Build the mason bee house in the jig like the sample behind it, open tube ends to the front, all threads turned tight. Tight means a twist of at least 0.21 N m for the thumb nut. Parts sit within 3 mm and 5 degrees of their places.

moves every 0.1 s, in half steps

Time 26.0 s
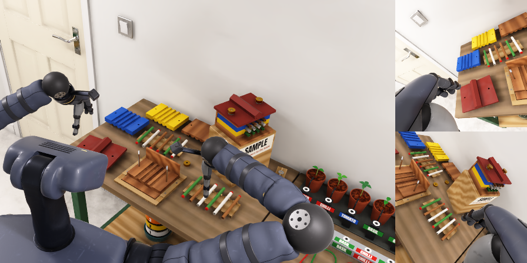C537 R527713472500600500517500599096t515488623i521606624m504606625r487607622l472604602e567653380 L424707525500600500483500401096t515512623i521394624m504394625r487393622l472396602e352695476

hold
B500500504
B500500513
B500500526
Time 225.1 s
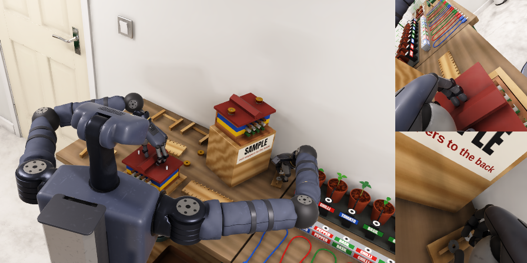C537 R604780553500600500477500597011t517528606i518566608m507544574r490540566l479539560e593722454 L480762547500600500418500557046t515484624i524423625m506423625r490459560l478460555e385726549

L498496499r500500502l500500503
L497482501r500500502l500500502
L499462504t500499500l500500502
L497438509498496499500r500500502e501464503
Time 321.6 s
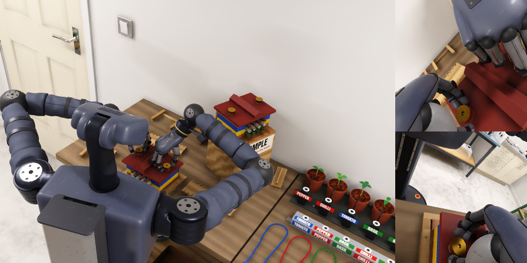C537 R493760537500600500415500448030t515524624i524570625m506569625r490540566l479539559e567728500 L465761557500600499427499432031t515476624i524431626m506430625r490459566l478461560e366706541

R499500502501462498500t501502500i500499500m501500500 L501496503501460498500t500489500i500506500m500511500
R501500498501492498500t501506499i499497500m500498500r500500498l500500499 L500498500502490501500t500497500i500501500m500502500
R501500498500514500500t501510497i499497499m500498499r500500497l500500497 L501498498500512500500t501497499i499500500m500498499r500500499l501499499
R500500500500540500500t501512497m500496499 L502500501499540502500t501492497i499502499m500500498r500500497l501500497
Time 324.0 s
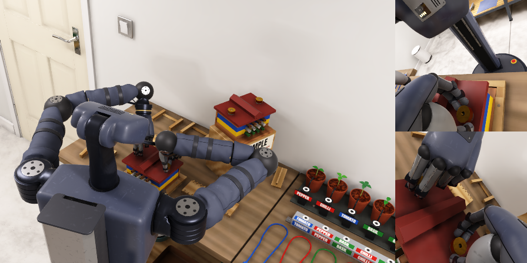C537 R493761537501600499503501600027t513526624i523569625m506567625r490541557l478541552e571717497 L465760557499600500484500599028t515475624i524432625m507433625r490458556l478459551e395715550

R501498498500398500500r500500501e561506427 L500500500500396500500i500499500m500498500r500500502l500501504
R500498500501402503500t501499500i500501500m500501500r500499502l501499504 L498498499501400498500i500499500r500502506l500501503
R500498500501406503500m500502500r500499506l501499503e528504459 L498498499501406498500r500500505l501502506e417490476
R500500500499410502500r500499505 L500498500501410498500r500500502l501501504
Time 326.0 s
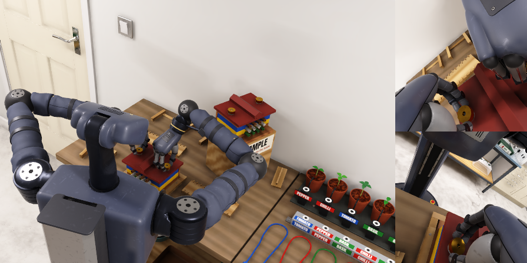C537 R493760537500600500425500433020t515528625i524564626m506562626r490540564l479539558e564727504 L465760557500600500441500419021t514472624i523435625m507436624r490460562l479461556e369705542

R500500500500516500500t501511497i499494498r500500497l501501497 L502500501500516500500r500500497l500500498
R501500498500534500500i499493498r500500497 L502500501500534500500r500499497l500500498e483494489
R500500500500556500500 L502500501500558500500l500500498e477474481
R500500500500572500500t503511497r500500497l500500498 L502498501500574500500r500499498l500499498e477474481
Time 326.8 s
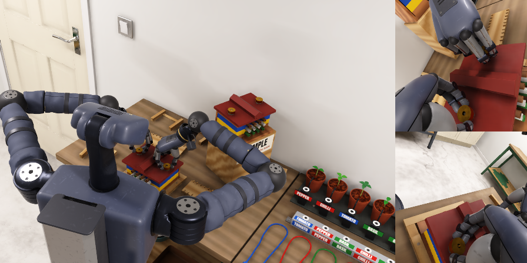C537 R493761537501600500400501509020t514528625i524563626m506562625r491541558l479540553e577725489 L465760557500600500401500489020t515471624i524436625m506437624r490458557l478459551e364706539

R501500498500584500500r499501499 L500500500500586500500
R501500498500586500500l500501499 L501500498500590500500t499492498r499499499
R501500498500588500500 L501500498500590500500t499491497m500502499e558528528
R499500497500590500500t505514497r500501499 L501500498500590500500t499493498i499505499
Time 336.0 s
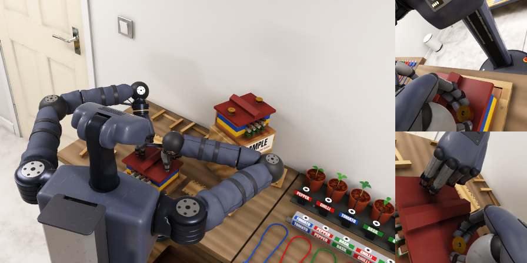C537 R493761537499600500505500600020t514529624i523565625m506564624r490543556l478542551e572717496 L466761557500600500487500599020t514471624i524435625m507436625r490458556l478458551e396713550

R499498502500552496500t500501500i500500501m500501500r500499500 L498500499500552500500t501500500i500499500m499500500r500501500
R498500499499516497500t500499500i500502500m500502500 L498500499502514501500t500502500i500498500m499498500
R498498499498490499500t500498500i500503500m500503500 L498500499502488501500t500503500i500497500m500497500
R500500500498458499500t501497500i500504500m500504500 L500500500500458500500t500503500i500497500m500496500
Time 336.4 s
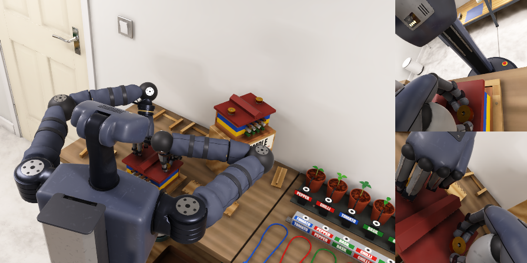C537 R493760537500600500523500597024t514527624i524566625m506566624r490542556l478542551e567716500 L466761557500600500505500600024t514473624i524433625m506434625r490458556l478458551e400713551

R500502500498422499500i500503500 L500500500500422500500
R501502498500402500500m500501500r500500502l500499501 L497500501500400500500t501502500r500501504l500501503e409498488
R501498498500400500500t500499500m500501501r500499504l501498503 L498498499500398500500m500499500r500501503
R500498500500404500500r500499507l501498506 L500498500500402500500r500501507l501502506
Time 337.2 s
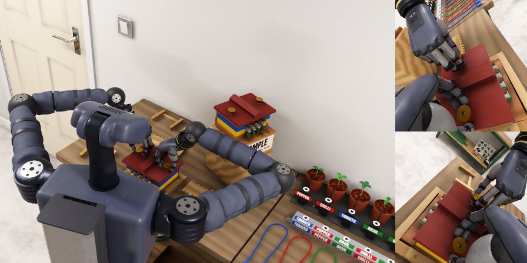C537 R493761537501600500412501548030t515524624i524569625m506570625r490541564l478540556e581720484 L465761557499600500405499530030t515476624i524431625m507431625r490460564l478460558e369709543

R500500500499416502500r500500502 L500500500501416498500r500500502
R501500498499420502500l500500502 L500498500498420499500l501500501
R500500500500426500500r500500501 L501498498498426499500
R500500500500428500500 L501500498500428500500
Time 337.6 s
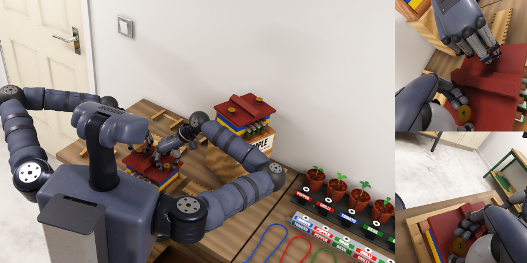C537 R493761537500600500400500492030t515524624i524569625m506570625r490541566l478540559e576725492 L465761557499600500404499472030t515476624i524431625m507431625r490460566l479461559e365698538

R500500500500426500500l501499501 L501500498500426500500e514484503
R500500500500424500500 L502500501500422500500e519520518
R499500502500430500500t500505500i500494500m500494500 L501500503501426498500t500495500i500505500m500505500e523536524
R499500502500452500500t500506500i500493500 L501498503501450498500t500489500i500511500m500511500
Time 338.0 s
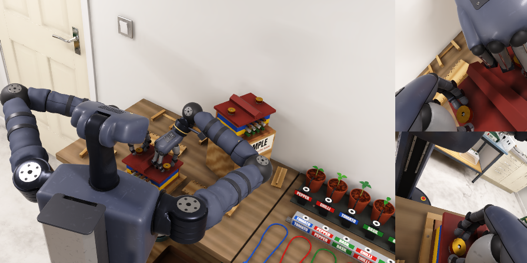C537 R493761537500600499419499442028t515525624i524568625m506569626r490540566l479539560e566726501 L465761557500600500432500427028t515475624i524431625m507431625r490460566l479461559e368699540

R500500500501476498500t500505499i500498499m500497499r500500499l500500499 L501498503500476500500t500499500i500501500m499500500
Rt500508498i499498499m500498498r500500497l500500497 L502498501502492501500t501496498i499499499m500498499r500500499l500500499
Rt500511497i499497499m500497498l501500497 Lt502491497i499500499m500499499r500500497l500500497
Rt501510498r500500497 L500500500500500500500t502489497i499502499m500502499
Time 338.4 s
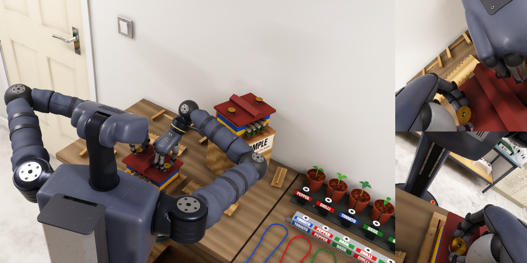C537 R493761537500600500425500433022t515528624i523565625m506565624r490540564l479539557e564726503 L465761557500600500441500420025t514474624i523435625m506434624r490460565l479461558e370699541

Rt501510498i500496499m500496499r500500497l501501497 Lt501489497i500503499m500503499r500500497
R500500500500504500500i500496499m500496499 L502498501500504500500t501489497i500503499m500503499r500500497l501499498
R500500500500514500500t501511497r500500497l500500498 L502498501500514500500t501489498m500502500l501499498
R500500500502530501500r500500497l500500498 L502498501500530500500t502490498r500500497l501499498
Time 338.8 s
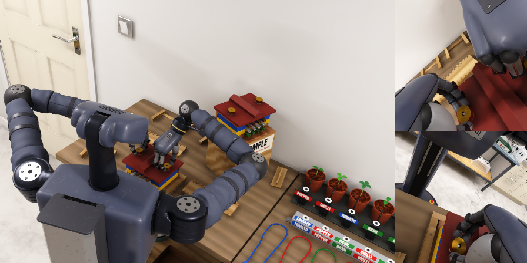C537 R493761537501600499423500437021t515529624i524564625m506564625r490540561l479540555e565726503 L465761557500600500437500422021t514472624i524436624m506436624r490460561l479460555e369700541

R500500500502554501500l500500498 L502498501498554499500r500500497l500500498e473504488
R499500497500574500500r500501497l500501498 L502498501498572499500l500500498
R501500498500580500500 L502498501500578500500t501489497i499504499m500502499r500499497l500500498
R500500500500580500500 L502498501501578498500l500499498
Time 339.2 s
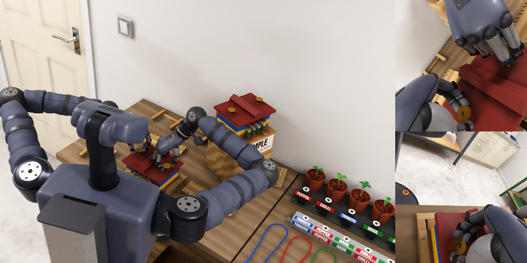C537 R493761537501600500402501480020t514529624i524564625m506564625r490541557l479540552e573726494 L465761557499600500409499459021t516472624i524435624m506436624r490460558l479459552e364702539

R500500500502580501500t503510498i499496499r500501499l500501499e539480452 L502498501501578498500t500489497e502520505
R500498500502582501500 L500500500500580500500r500499499
R501500498499586502500 L500498500500584500500t499490498
R500500500499588502500r499501499l500501499 L502500501498586499500t499491498r500498499
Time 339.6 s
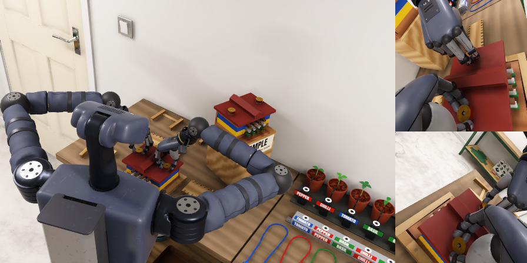C537 R493761537501600500408501539020t515529624i524565625m506564625r490542556l478541551e581722485 L465761557499600500401499516020t516471624i523435625m506436624r490459556l478459551e366708541

R498500499500588500500 L500500500498586499500t499494499i500504500m500501500e552526526
R500500500500590500500e497492508 L501500498500588500500t499492498m500502500
R500500500500594500500 L501500498500592500500t499493498i500505499r499499500
R500500500500598500500 L500500500500594500500i500504499
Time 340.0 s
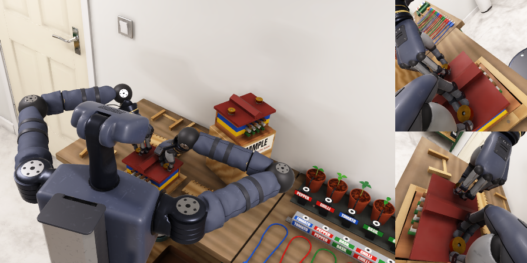C537 R493761537500600500452500587020t515529624i524565625m506565625r490542556l478542551e580719486 L465761557500600500431500573021t515471624i524435625m506436624r490457556l478459551e379713547

R500500500500604500500 L500500500502600501500t500492498i499504499e592510521
R500500500500608500500 L500500500502604501500t500493498m500502499
R500498500501590498500t501505499i499497499m500498500 L498500499499586502500t500497499i500502499m500501499e578492508
R500498500499554497500t499500500i500499500m500499500 L498500499499550502500t500501500i501500500m500501500
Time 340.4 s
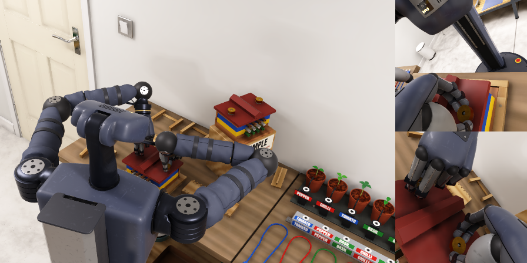C537 R493761537499600500521500598021t515529624i524565625m506565625r490542556l478542551e568717500 L466761557500600499494501600021t515471624i523435625m506436624r490457556l478459551e397715551

R498500499499518497500t500499500i500502500m500502500e479492518 L498500499502514501500t500502500i500499500m500498500
R496500500499490497500t500498500i500503500m500503500 L499500497502490501500t500503500i500497500m500497500
R496500500498458499500t501497500i500504500m500504500 L499500497502458501500t500503500i500497500m500496500
R497500501497420501500i500502500 L500500500500422500500
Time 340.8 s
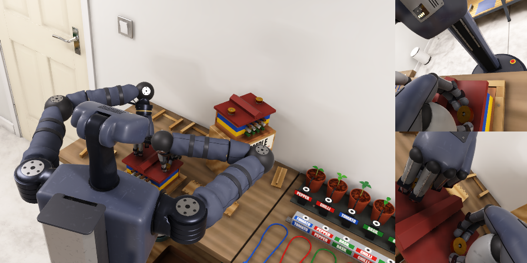C537 R492761537500600500516500599026t515527624i524568625m506568625r490542556l478542551e568716500 L466761557500600500488500599027t514474624i524432625m506433624r490457556l478459551e396714550

R501500498500400500500t500498500r500499502l500499501e568512425 L500500500500404500500e411498486
R501500498502398501500r501497503l501497503 L500500500500402500500i500499500m500499500r500502503l500500503
R501498498501402503500t500499500i500501500r500499506l500499504 L499498497501404498500r500501503l500501503
R500500500499406502500r500499504l501498504e526500465 L498498499501408498500t500501500r500502506l501502506e420480473
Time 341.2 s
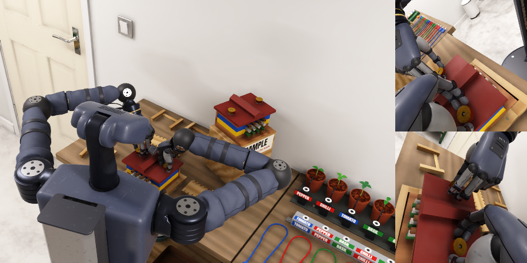C537 R492761537501600500447501585029t515525624i524569625m506569625r490540559l478540553e580719486 L466761557499600500427499568029t514475624i524431625m506431625r490458558l478459553e378714547

R499500502499410502500t500499500m500501500l501499505 L499498502501412498500r500501503
R499498502499412502500r500501504l501499504 L500500500501416498500m500499500r500500502l500500503
R500500500499414502500r500501504l500500504 L501500498499416497500m500499501r500500502l500500502e455456473
R500500500501414503500l500500502e479532528 L500498500499418497500l500500502
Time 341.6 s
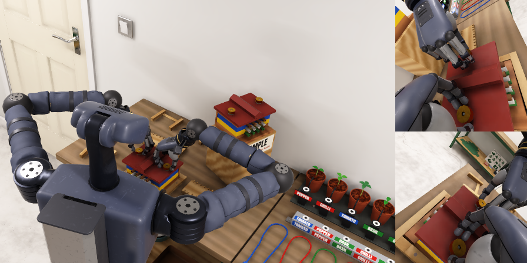C537 R492761537501600499406501535031t515524624i524570625m506570625r490541564l479539559e580721486 L465761557499600500401499511031t514476624i524430625m506430625r490459562l478460558e366707541

R500500500501418503500r500500502 L500498500500422500500r500500502
R500500500500422500500r500499501 L501500498500426500500r500500502
R500500500501424498500 L501500498500426500500e507474494
R499500502500422500500 L500500500500424500500e512508507
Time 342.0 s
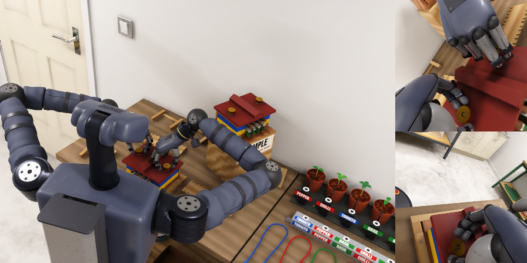C537 R492761537500600500403500478031t515524624i524570625m506570625r490540566l478539560e573726495 L465761557499600500410499457031t514476624i524430625m506430626r490459565l478460559e365697538

R499500502500418500500 L500500500500420500500r500501501e520536520
R499500502500430500500i500492500m500492500 L501498503501430498500t501493501i500508500m500509500e528536523
R500500500500458500500t500502500i500498500m500499500 L501498503501456498500t501489501i500511500m500512500
R501500498501488498500t500507499i500498500m500498499r500500499l500500499 L502498501500488500500t501497500i500503500m500502499
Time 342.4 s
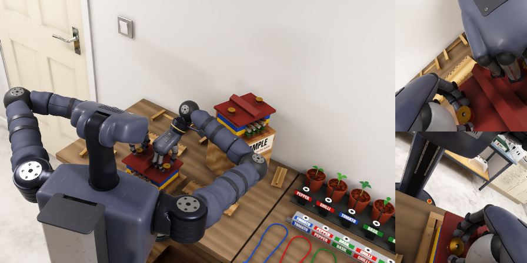C537 R492761537500600499424499435027t515524624i524565625m506566625r490540566l478539560e564727503 L465761557500600500439500421022t515473625i524436626m506437626r490460566l478460559e369703542

R501500498501512498500t500508500i500495500m500495500r500500501l501500500 L503500499500512500500t501496498i499499499m500499498r500500499
R500500500500538500500t500499500i500495500m500496500r500500501 L501502498500536500500t502491496i499500498m500501497r500500497l501500498
R500500500500564500500t500499500i500495500m500496501r500500501l500500501e545494459 L500500500500562500500t502489497i499503499e473502486
R501500498500580500500t501502499i499498499m500498500 L500498500500578500500m500503499r500500497l501499497
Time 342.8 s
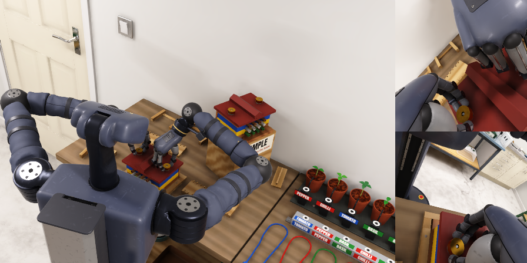C537 R492761537500600500410500456023t514524625i524563626m506563625r490540567l479539560e569726499 L465761557500600500421499439021t516472624i524435625m506436624r490460564l479460558e366704540

R503500499502582501500t501509498i499498499m500498499r500500499l500500499 L500498500500580500500t499491498i499505499m500504499r500500497
R501500498502580501500t502514497i499497499m500497498r500500497l501500498 L502498501500578500500t499491498i499506499l501500498
R501498498500580500500t503515497i499495499m500496498l501500497e540478455 L502498501500578500500r500500497l500500498e507522509
R499498497500584500500r500500497 L500500500500582500500t499490498l500500498
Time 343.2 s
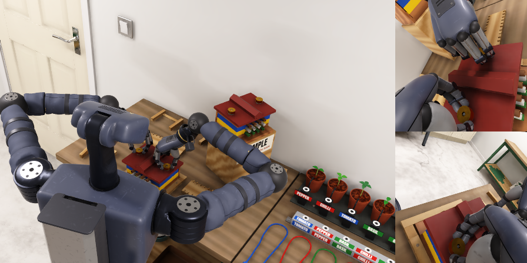C537 R493761537501600500401501515020t513527624i523562625m506562625r490540564l479539558e578724489 L466761557499600500400499492021t516472624i523436625m506437624r490460561l479460555e364708540

R498498499502588501500r500500497l501500497 L500500500500586500500t499489497r500499497l500500498e533530521
R496500499502588501500m499495498r500500497 L500500500500586500500
R497500497500588500500r500500497l501501498e503492499 L500500500500586500500t498489497i500506498m500504499r500499498l500499498
R496500499500590500500r500500497l500500498 L498500499500588500500
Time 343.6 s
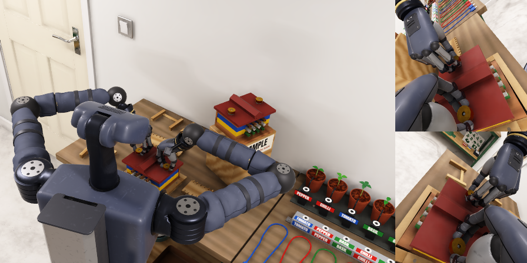C537 R493761537501600500430501571020t513527624i523562626m506562625r490540561l480539555e581719484 L466761557500600500414500551020t516471624i524436625m507437624r490459558l478460553e373714545

R496500499500594500500 L498500499500594500500e576510524
R496498499500600500500t505513497r500501497l500500498 L500500500500598500500r500499499l500499499
R496498499501606498500 L500498500501604503500
R496500499501606498500t504510498m500496498e425478581 L498500499501602503500t499492498i499505499e597496514
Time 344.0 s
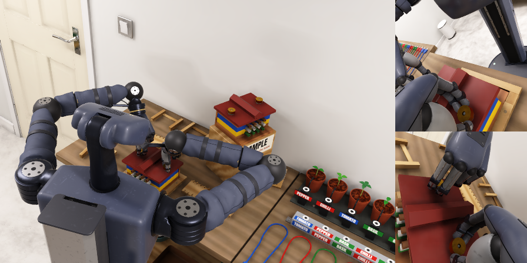C537 R493761537500600499495501600020t513528624i523563626m506562625r490540558l479539553e573718494 L466761557501600500468500595020t515471624i524436625m507437625r490458557l478458551e390716550

R496498499503576499500t501504499i500498499m500498499r500500501 L498498499501574503500t500497500i500502500m500501500
R496498499501538498500t500499500i500501500m500501500r500499501l500500501 L498498499501538503500t500501500i500499500m500499500r500501501l500501501
R496498500499514497500t500498500i500502500m500502500 L498500499501514503500t500502500i500499500m500498500
R496498500t501496500i500503500m500502500 Lt500503500i500497500m500496500
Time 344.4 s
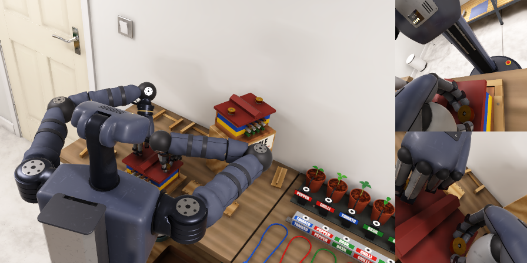C537 R493761537499600500531500595023t512526624i523564626m506565625r491540559l479539553e565716502 L466761557500600500503500600023t515473624i525434626m507436625r490459557l478459552e400716551

Rt501496500i500504500m500503500 Lt500503500i500497500m500496500
Rt501497500i500505500m500505500r500500503l500500502
Rt502500500r500500504l500500503 Lm500498500r500500502l501501502
R503500499500498500500m501502500 Lt500501500i499499500r500501506l501501504
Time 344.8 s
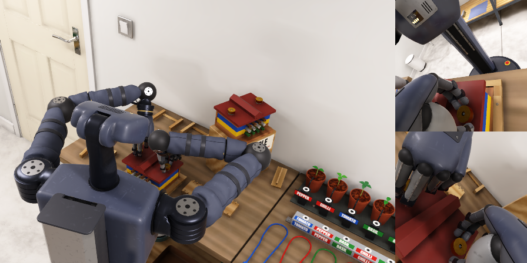C537 R492761537500600500532500595031t513523624i523569626m506570625r491540561l478539555e565715503 L466761557500600500503500600029t515475624i525431626m507432625r490459558l478459553e400716551

R503502499500488500500r500500502 L498500499500490500500m500499500
R504502500500474500500r500500502l500500502 L497502501500476500500
R503502499500444500500r500500502 L497502501500444500500r500500502l500500502
R501500498500412500500 L500500500500412500500r500500502e419496489
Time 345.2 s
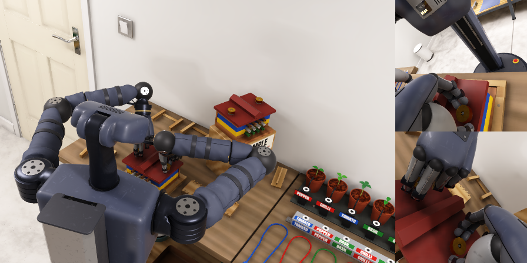C537 R493761537500600499510501599031t514524624i523570626m507570625r491540564l478539557e570717498 L465761557500600500483500598030t515476624i524431626m507431625r490460563l478460556e394716550

R501500498500398500500r500500502l500500502 L498498499500400500500l500500502
R501500498500398500500 L498498499500404500500r500500502
R500498500501404503500e536492449 L500500500501408498500l500500501e419492477
R501498503501408503500l501500501 L500500500501410498500
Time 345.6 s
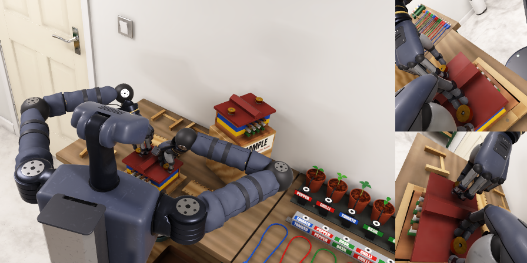C537 R493761537501600499441501581031t514524624i523570626m507570625r491540566l478539559e581718485 L465761557499600500423499563030t515476624i524431626m507431625r490460566l478460558e376715546

R501498503499410502500 L498500499501414498500l501501501e436472472
R500500500499412502500 L498500499501416498500
R500500500499414502500e485534524 L500498500500416500500e460452475
R500500500500416500500 L503498499498418499500
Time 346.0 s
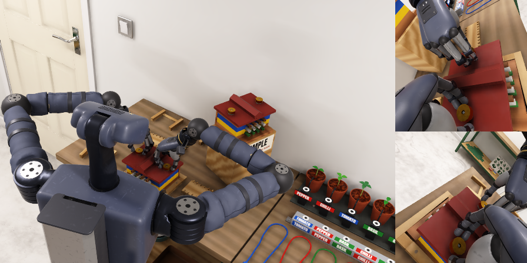C537 R493761537501600500404501529031t514524624i523570626m507570625r491540566l479539560e580722486 L465761557499600500400499505030t515476624i524431626m507431625r490460566l479461559e365707541

R500500500500420500500 L503498499499422497500e489448483
R500500500500422500500 L501500498500426500500
R500500500500420500500 L498500499500424500500e506496502
R500502500500414500500 L500500500500418500500e519536518
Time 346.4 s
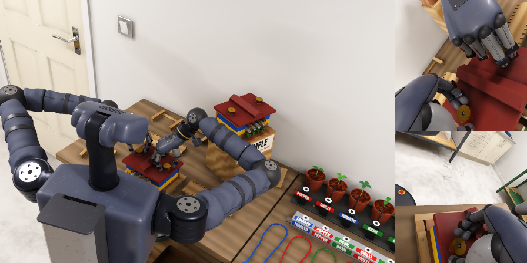C537 R493761537501600500404500471031t514524624i523570626m507570625r491540566l479539560e572726496 L465761557499600500413499451030t515476624i524431626m507431625r490460566l479461559e365700539

R499500502500418500500t501505500i500494500m500495500 L501500503500420500500t500495500i500506500m500504501e529546526
R499500502500446500500t501512500i500489500m500489500 L501498503501444498500t500491500i500509500m500508501
R500500500500476500500t501504499i500497499m500498499r499501500l500500499 L500500500500474500500t501495499i500503499m500502499r500499499
R501500498500504500500t501506498i500498498m500499498r500501498l500500498 L501498498502502501500t501491498i499503499m499503498r500500497l500500498
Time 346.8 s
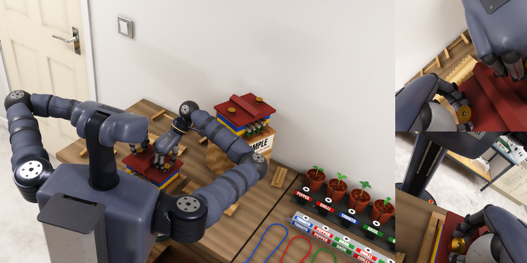C537 R493761537500600500424500435021t515528625i524564626m507564626r490540566l479539560e564726503 L465761557500600500439500421022t514472625i524435626m507436626r490460566l479461559e369706542

R501500498500526500500t501510497i499497498m499499498r500500497l500500497 L502500501500526500500t502489497i499504498m499502498
R500500500501556498500r500500497 L500500500500554500500r500500497l501500497e475504487
R498500499501578498500t502510498i499496499m500497499r500500497l501500497 L500498500500574500500t501489497i500506498m500503499r500500497
R499498497502586501500t502510498i499495499m500497499r500500497e556490442 L500498500500582500500l501499497
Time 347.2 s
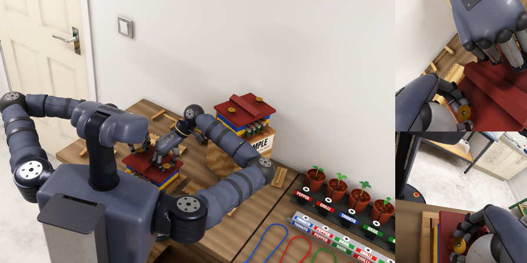C537 R493761537501600500406501466020t514529624i523564625m506564624r490540562l479539556e571726497 L465761557499600500416499446020t515471624i524435625m506437624r491460562l479461556e364707540

R501498498501586503500r500500497l501501498 L500500500498582499500r500500497
R501498498502584501500r500500497l500500498 L500498500500582500500l500500498e502520505
R499500497500586500500l500500498 L500498500501582498500r499500497l500500498
R498500499500588500500r500501497l500500498e525470467 L501500498501584498500e532524518
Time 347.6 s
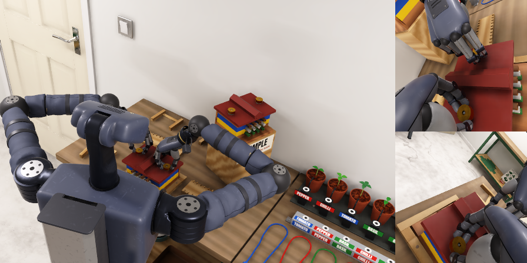C537 R493761537501600500404501528020t514529624i523564625m506564624r491540559l479540554e580723486 L465761557499600500400499503020t515470624i524435625m506437624r491460559l479460554e365712541

R498498499500590500500 L501500498500586500500
R499498497500590500500e504486495 L499498497500588500500r500499499l500499498
R498500499502592501500t503510497m500497499r499501499l500501499 L499500497500588500500
R498500499500596500500 L498500499500590500500
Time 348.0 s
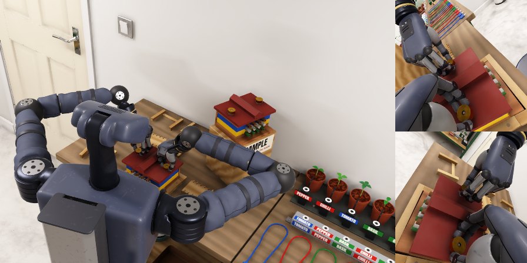C537 R493761537501600500441501581020t514529624i523564625m506564624r490541557l479540552e581719485 L465761557500600500422500562020t515470624i524435625m506437624r490460557l479459552e376717546

R498498499500600500500 L498498499500594500500r500499499l500499499e583504522
R498500499500606500500m500496499r500502499l500501499 L498498499500600500500
R498498499501610498500t503509498r500501499e426482584 L498498499502604501500t501491498i499506499
R499498502501584498500t501504499i500498499m500498499 L498498499500580500500t500496499i499503499m500501499
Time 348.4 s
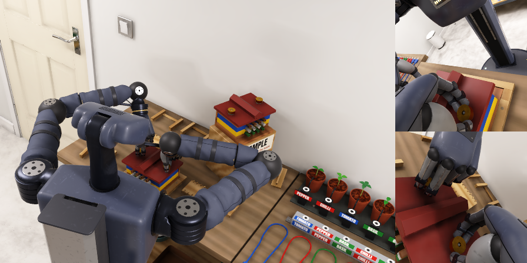C537 R493761537499600500513500599020t514529624i523565625m506564624r490543556l478542551e570716498 L466761557500600500483500598020t515470624i524435625m506436624r490459557l478458551e394717550

R499498502501546498500t500499500i500501500m500501500r500499501l500499501 L498498499499542502500t500501500i500500499m500499500r500501501l500501500
R498498499499510497500t500498500i500502500m500502500r500499501 L498498499501508503500t500502500i500499500m500498500
R501498498499486497500t500497500i500503500m500503500 L498498499502484501500t500503500i500497500m500497500
R501500498498450499500i500503500m500503500 L498500499502452501500m500497500
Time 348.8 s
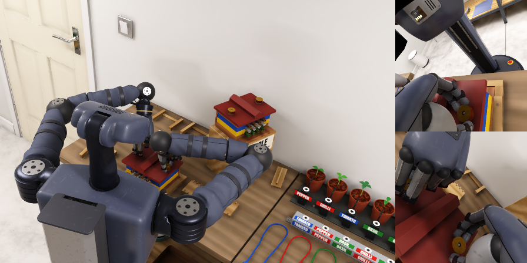C537 R493761537500600500527500596024t514527624i523567625m506566624r490541557l478541552e566716501 L465761557500600500496500600024t515473624i524433625m506434624r490460557l478459551e398717551

R500502500498414499500m500502500e565510434 L500502500500418500500t500502500i500498500e428502493
R500500500500398500500t501498500m500502500r500499504l501500502 L500500500500402500500t500502500r500500503l501500501
R501500498500398500500i500501500e555500431 L498498499501402498500t500502500m500498501l501501505e410492479
R501500498500402500500m500501500l501499505 L498500499501406498500i500499500r500501504
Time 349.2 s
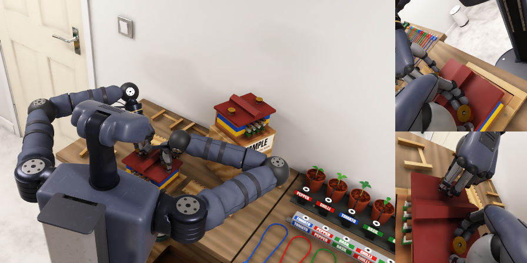C537 R493761537501600499461501592029t514525624i524569625m506569624r490540560l478540553e579717488 L465761557499600500436499577028t515475624i524431625m506432624r490460559l479460552e381717548

R500498500501406503500m500501501r500501504l500499503 L500500500501410498500r500499504l500501503
R501500503499408502500r500500504l500500503 L500500500501414498500r500500504l500500503e435480474
R501500503499410502500r500501503l500500502 L500500500501414498500r500499503l500500503e442464472
R500500500499410502500r500500502e485538522 L500498500498414499500e458448474
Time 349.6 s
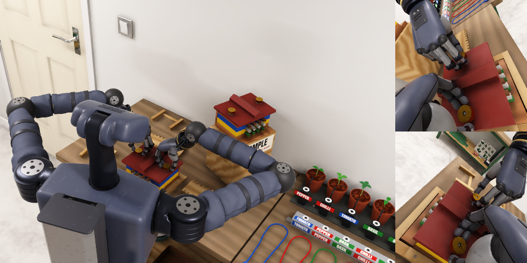C537 R493761537501600499412501548030t514524624i524569625m506570625r490541564l478540557e581719484 L465761557499600501403499522030t515476624i524430625m506431625r491460564l479461557e367712542

R500500500500410500500r500500502l500500502 L499498497498416499500r500500502l500500502
R500500500500414500500l500500501 L501498498501420498500
R500500500499418502500 L501500498501422498500
R500500500500416500500l501499501 L500500500500420500500e509500505
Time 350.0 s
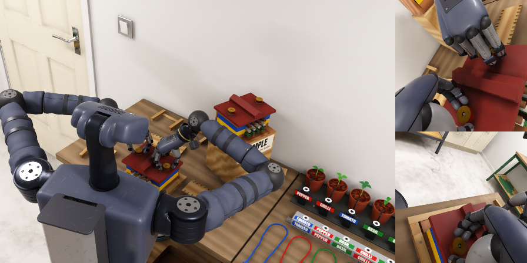C537 R493761537500600499401500486030t514524624i524569625m506570625r490541566l478540559e575726493 L465761557500600500407500464030t515476624i524430625m506431625r491460566l478461559e363703539

R500500500502410501500 L500500500500416500500e525532518
R500500500500418500500t501505500i500495500m500494500 L501500503500420500500t500495500i500505500m500505500
R500500500500446500500t501511500i500489500m500489500 L501498503501446498500t500489500i500511500m500511500
R500500500500474500500m500492500 L502498501500472500500t500497500i500504500m500502500
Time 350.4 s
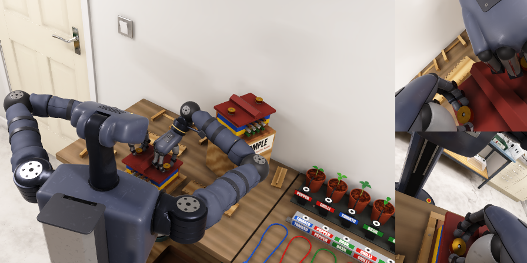C537 R493761537500600500423500436023t515527624i524565625m506565626r490541566l479539560e565727502 L465761557500600500437500422024t514474625i524435625m506435625r491460566l478461559e368706542

Rt500501500i500502500m500501499r500500499l500500499 Lt501496499i499498500r499500499l501500499
Rt500506498i499502499m500501498r500500497l500500498 L502500501t502492497i499499499m500499498r500500497l501500497
Rt501510496i499501498m500499497l501500497 Lt502490497i499501499m500502498r500500497
Rt501509497i499498499r500500497 Lr500500497
